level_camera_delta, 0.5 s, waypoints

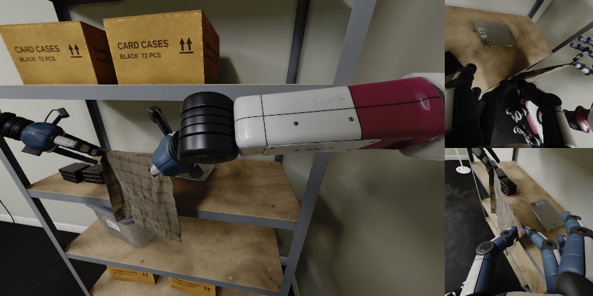R -141 174 332, -53 53 66, 62 -29 73, 0, tips 0 -9 146, 23 78 145, 0 8 148, -23 78 145. L -405 189 428, 78 55 30, 58 -45 -68, 0, tips 0 4 143, 23 -78 145, 0 -8 149, -23 -77 145. Camera 1363, 0 38 93, 100 0 0

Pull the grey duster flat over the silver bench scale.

R500500500t500532479i500501500m500454465r500501500 L497497505556537523501t500475484i500500500m500547462r500499500
